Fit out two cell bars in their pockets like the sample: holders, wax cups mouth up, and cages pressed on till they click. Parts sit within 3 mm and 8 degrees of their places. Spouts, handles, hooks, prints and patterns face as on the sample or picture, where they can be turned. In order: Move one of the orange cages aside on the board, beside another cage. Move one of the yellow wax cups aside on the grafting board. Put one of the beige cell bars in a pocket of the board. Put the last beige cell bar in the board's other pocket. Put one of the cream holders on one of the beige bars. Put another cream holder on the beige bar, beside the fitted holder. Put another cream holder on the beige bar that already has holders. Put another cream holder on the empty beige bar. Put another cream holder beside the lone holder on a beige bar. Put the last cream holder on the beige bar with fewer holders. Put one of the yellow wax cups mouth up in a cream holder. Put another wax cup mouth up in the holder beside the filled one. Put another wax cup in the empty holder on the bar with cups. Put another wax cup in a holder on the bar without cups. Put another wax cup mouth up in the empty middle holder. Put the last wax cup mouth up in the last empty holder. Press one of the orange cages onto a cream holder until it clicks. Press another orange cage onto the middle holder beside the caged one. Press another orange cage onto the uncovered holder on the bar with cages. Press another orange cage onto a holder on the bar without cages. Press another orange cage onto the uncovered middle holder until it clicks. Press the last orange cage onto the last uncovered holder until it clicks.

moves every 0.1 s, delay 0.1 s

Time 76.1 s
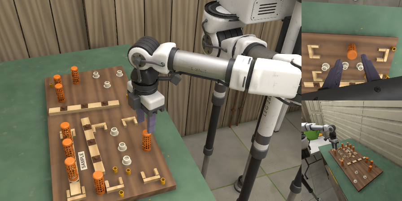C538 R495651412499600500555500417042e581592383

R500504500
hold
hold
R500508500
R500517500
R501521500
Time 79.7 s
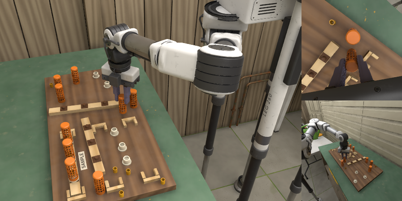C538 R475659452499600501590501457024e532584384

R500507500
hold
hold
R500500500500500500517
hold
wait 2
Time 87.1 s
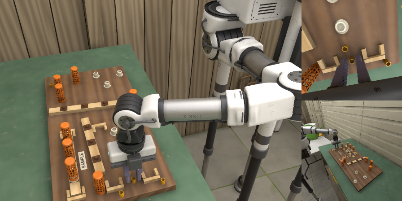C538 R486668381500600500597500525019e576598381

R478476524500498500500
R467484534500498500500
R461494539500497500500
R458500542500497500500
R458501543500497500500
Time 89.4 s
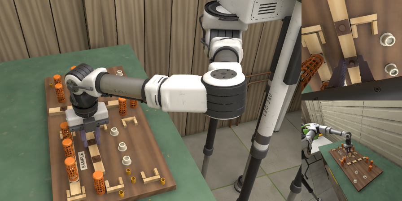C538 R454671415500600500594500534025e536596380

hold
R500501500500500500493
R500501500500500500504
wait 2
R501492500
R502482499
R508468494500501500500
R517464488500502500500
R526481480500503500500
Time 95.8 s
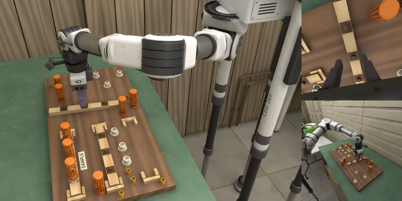C538 R440664457500600499481500598041e505583396

R500500500
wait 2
R501506501
R502513502500501500500
R501517502
R500516501500501500479
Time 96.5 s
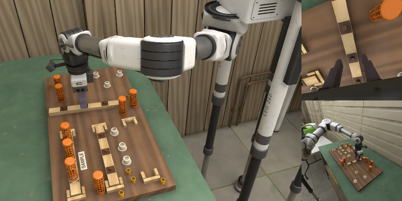C538 R441666458500600500481500598041e504584396

R500511500
hold
R500501500
hold
hold
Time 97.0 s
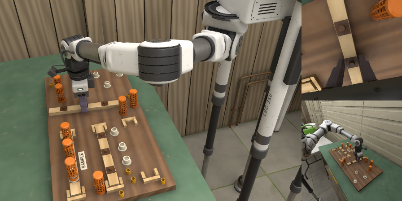C538 R441671458500600500482500598026e503587396

hold
R500500500500500500493
R500500500500500500504
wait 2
R500492500
R500482500
R500466500
R501455500500501499500e508491498
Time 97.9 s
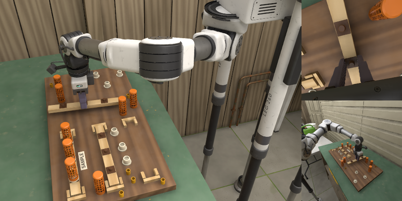C538 R441666458500600500482500598025e504585397

R504448498500504499500e511496494
R508450494500507499500e514494493
R514464487500511500500
R519483483500516500500
R522497480500519500500
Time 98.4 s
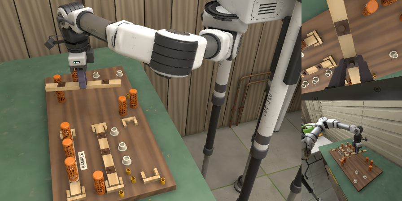C538 R445644454500600500493500600025e510580394

R522502480500519499500
R522504480500519499500
R522504480500519500500
R522504479500519500500
R522504479500519500500
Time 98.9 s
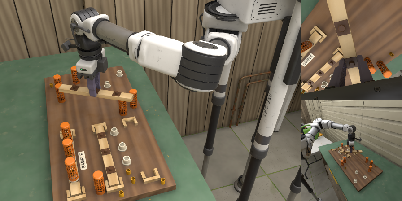C538 R456645444499600500527501596025e524584386

R522504480500519499500
R522504480500519499500
R522504480500519499500
R522504479500519500500e533502494
R522503479500519500500e534502495
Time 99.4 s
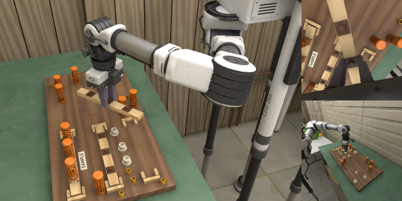C538 R468647433500600500560500580025e542589380

R522503480500519500500e533505496
R522503480500519500500
R522504480500519499500
R522504479500519499500
R522504480500519500500
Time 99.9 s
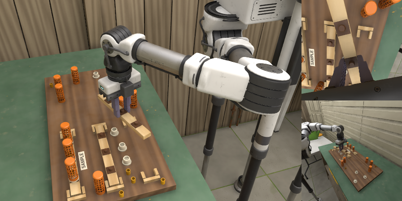C538 R478649423500600500581500559025e555592379

R522506479500519500500
R521511480500518500500
R518525483500515499500
R513537488500511500500
R507536494500506500500
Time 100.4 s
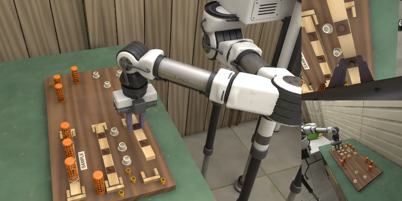C538 R488656414500600500595500532025e571600379

R502526498
R500513500
hold
hold
hold
R500500500
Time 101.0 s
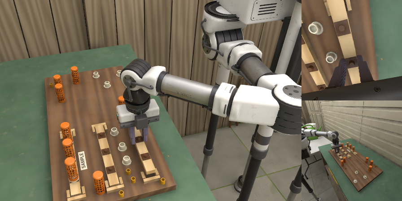C538 R489666413500600500596500529025e574606379

hold
R500504499
R500507499
R500509499
R500509500
R500508500
R500507500
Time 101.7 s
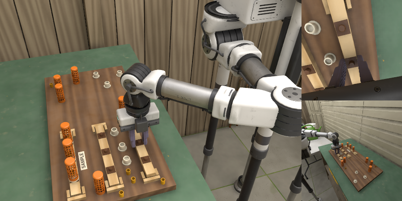C538 R489669413500600500596500529025e574607379

hold
hold
R500501500500500500516
R500500500
hold
hold
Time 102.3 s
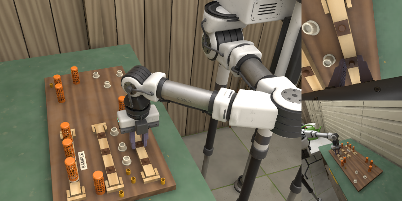C538 R489670413499600500596501529026e574608379

hold
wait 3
R500494500
R500485499
R499473498
R496466494500500500493
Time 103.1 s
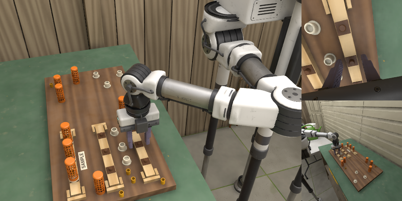C538 R489668413499600500596501529041e574607379

R490471483
R483483472
R481503469
R484518473
R490523483
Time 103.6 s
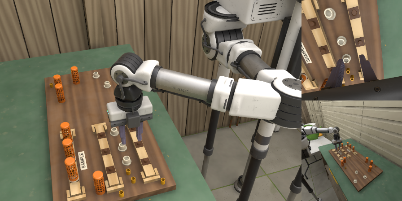C538 R483658403500600500596500529034e571602379

R495518492499500500500
R499510498
R500504499
hold
hold
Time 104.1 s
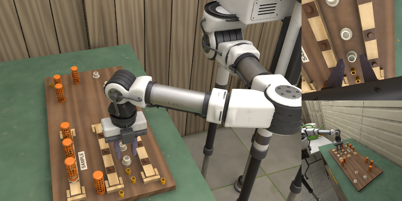C538 R481665399500600500596500529034e569605378

hold
R500506500
R500511500
R500515501
R500513501500500500480
R500509500
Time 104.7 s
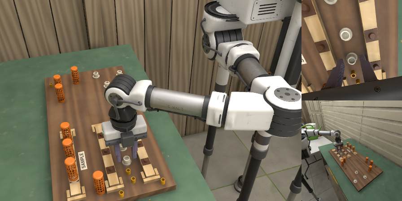C538 R481670399500600500596500529034e569608378

hold
hold
R500500500
hold
R500500500500500500493
R500500500500500500504
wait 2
R500494500
R499486499
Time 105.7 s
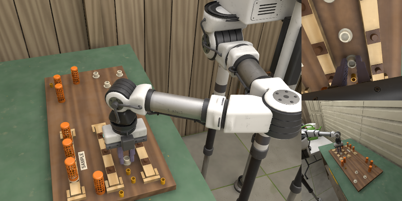C538 R481671399500600500596500529019e569608378

R495475495
R489470489
R480479481
R475493476
R479506480
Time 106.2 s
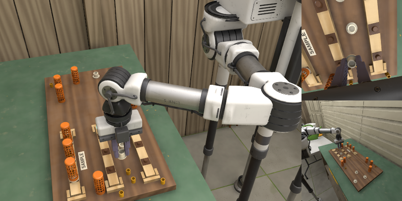C538 R477661394500600500596500529019e566603378

R487510488
R495507495
hold
hold
hold
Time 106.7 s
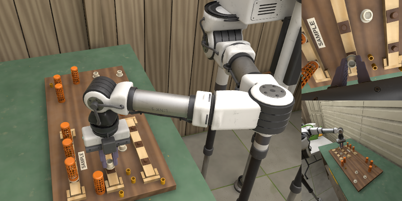C538 R471663388500600500596500529019e561604377

hold
R500505500
R500510500
R500513500
R500513500e502511499
R500513500
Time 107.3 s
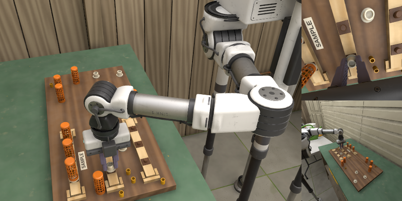C538 R471667389500600499596500529019e561606377

R500515500
R500514500
hold
hold
R500507500
R500503501501500500515
